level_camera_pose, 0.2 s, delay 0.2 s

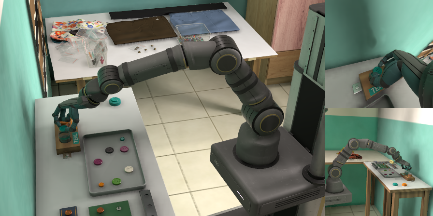R -285 789 1033, -29 88 -37, -79 0 61, 12, tips 15 22 91, 15 54 92, 5 38 55. Base. Camera 847, 0 57 82, 100 0 0
R429697508471588463421500561012t500500500i500500500m500500500 B500500500

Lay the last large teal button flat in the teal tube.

R429700508471588463421500561008t500501499i501496498
